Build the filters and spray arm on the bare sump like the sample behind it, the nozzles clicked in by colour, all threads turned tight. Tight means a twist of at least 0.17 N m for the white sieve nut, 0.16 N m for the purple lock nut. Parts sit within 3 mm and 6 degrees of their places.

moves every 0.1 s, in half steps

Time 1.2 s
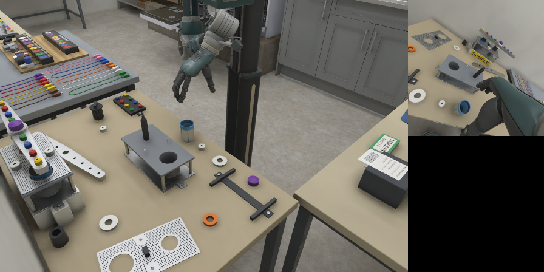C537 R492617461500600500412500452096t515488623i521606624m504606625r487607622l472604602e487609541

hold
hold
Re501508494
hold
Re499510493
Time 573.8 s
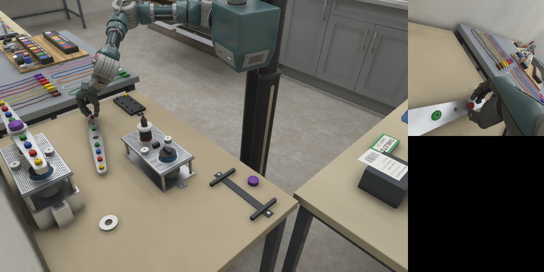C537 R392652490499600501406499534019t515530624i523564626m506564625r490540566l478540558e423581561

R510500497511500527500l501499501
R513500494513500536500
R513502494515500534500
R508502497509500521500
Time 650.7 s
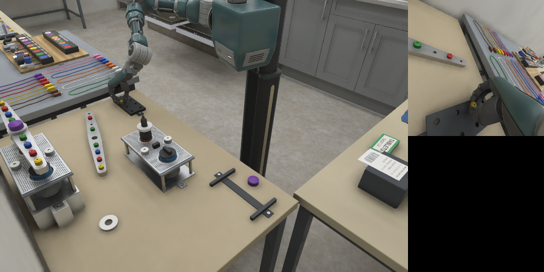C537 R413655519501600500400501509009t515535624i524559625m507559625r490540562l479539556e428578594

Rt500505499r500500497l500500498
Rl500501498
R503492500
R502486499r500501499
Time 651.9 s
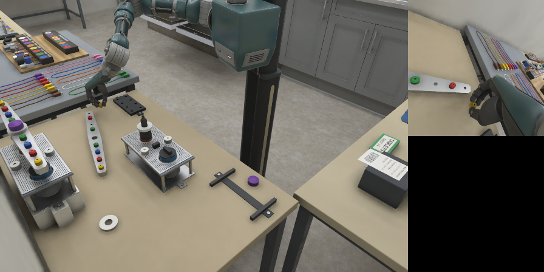C537 R394651504501600501400501509009t515535624i524559625m506559625r490542558l479541552e425575581

R449502459t501509497i499495499e492506458
R466502471m500496499r500501498
R486502486t501507498
R496500495t501505499i499495499m500497499
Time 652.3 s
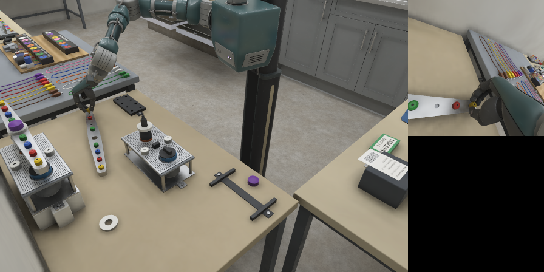C537 R386651498501600501400501509008t515535624i523559625m506559625r490543556l478542551e423576574

Rr500500501
hold
Ri500497498m500498499l501499501
R501500502495500497500t500505499m501499500r500500501
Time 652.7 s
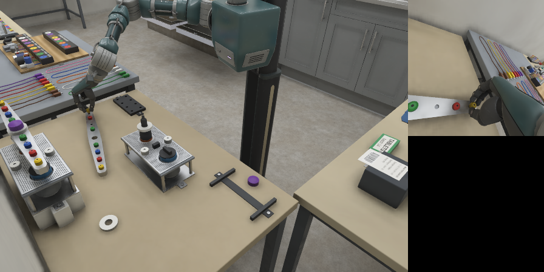C537 R385651498501600500400501509009t515534624i523558625m506558625r490543557l478542552e423577574

R498500501491500495500i500497499
R498500504t500504499r500499501l500500501
R501502502i499498499r500499502l500500502
R504504499t501504499i499498499
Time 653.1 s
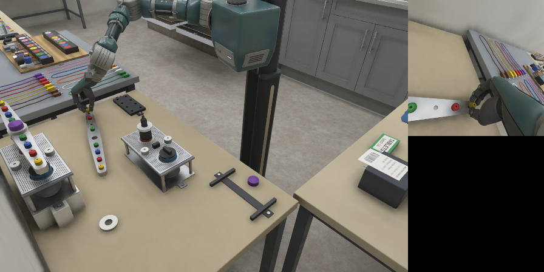C537 R385652498503600496400504509009t515534625i524558625m507559626r490542558l478541553e424577576

R503504498l500499501
Rr500500501
hold
hold
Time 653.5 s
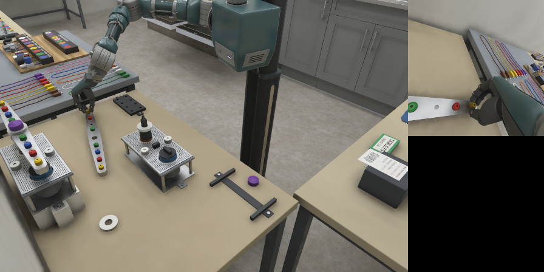C537 R385652498503600496400504509009t515534625i523559625m507559626r490541560l478540554e424578576

R500500500502500493500
R499500498503500490500
R499498498502500493500
R502498499
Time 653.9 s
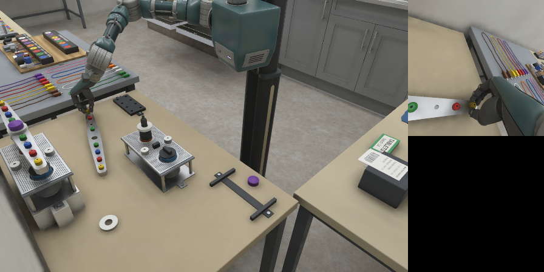C537 R385652498508600498401508509009t515534625i523559625m507559625r490541560l478540554e423578575

hold
hold
Rt500502500i500499500m500499500
Rt499500500i500499500m500499500
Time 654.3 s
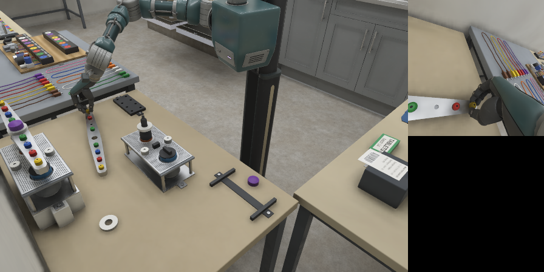C537 R385652498508600498401508509010t515534625i523559625m507559626r490541560l478540554e423577575

Rt500499500i500501500m500501500
Rt500498500i500502500m500502500
Ri500503500m500503500
hold
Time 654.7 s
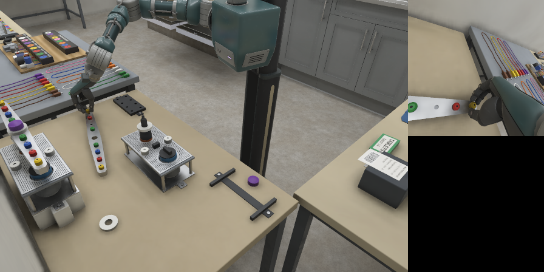C537 R385652498508600498401508509013t515532625i524561625m507561626r490541560l478540554e423577575

Ri500501500r500500502l500500502
Rr500499503
Rr500499504
R504500499r500499503l500500502
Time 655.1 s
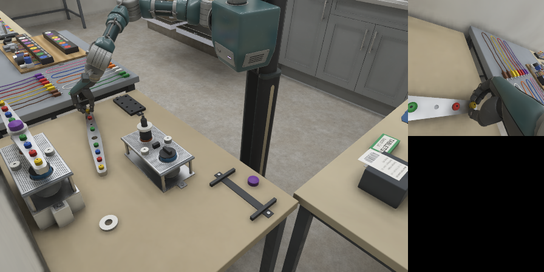C537 R385652498508600498401508509015t515532625i524562625m507562626r490541563l478540556e423577575

hold
Rr500500502
Rl501500502
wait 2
R503496498501500502500l500499501
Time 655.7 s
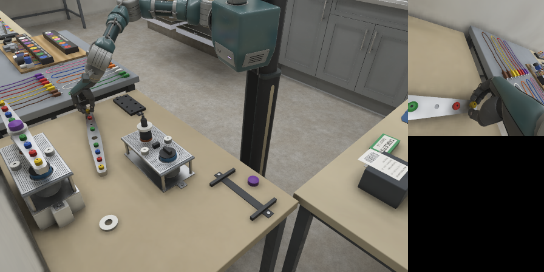C537 R385652498508600498401508509015t515532625i524562625m507562626r490540566l479540559e423578575

R503494498502500506500
R504494499502500509500
R504496499502500509500
R504496499502500506500
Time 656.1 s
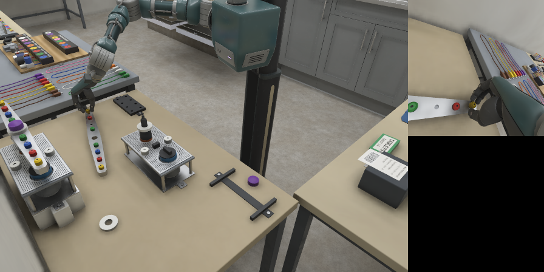C537 R385652498503600499400503509015t515532625i524562625m507562626r490540566l478539560e423577575

R504496499502500506500
R504498499
hold
hold
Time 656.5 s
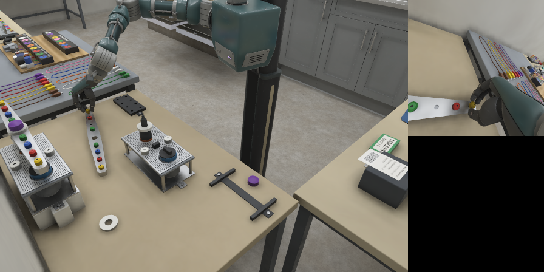C537 R385651498501600500400501509015t515532625i524562625m507562626r490540566l478539560e423577574

R503498500t500507499i500496500m500494499
R501496502
Ri500495500m499494500
Rt500499500m499500500
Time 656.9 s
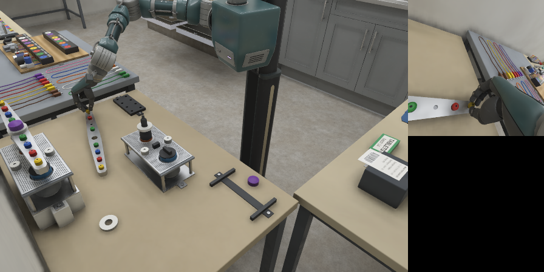C537 R385651498501600500400501509006t515536624i524558626m506557626r490540566l478539560e423577575

Rt501504499i499498499m499498499r500500499
Rr500500497l501500497
Rt501506498m500498499
Rt501504499r500500497
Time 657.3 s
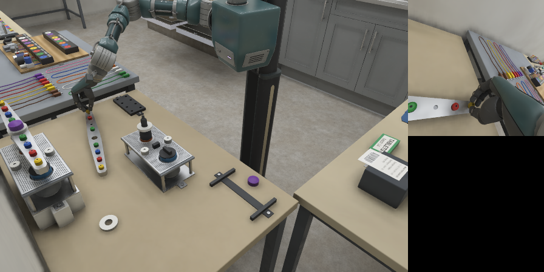C537 R385651498501600500400501509005t515537624i523558625m506557625r490540563l479539557e423577575

Rr500501498l500501498
Rt500503499r500501498
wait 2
R504500499
hold
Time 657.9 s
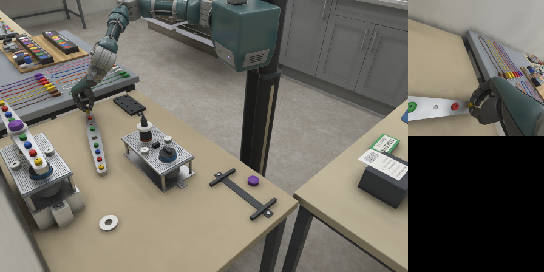C537 R385651498501600500400501509005t515537624i523558625m506557625r490541561l479540555e423577575

R506498501
R507498499
hold
Rt500502500i500498500m500498499l500500499
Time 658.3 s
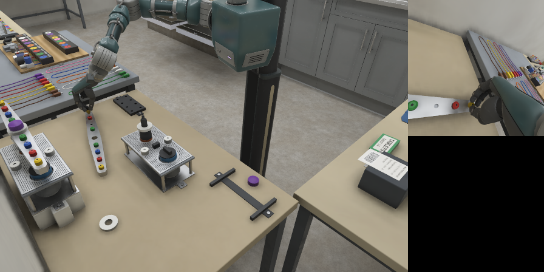C537 R386651498501600500400501509004t515539624i523558625m506556625r490541561l479540555e423577575

hold
Rm500498499
hold
hold
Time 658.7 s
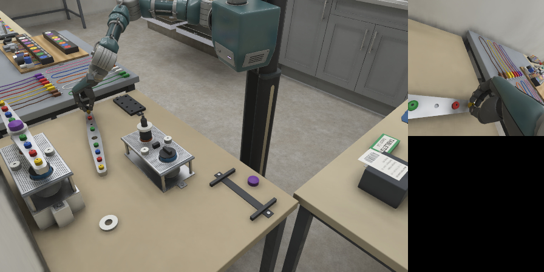C537 R386651498501600500400501509003t515538624i523557625m506556625r490541561l478540555e423577575

R502500499
hold
hold
hold
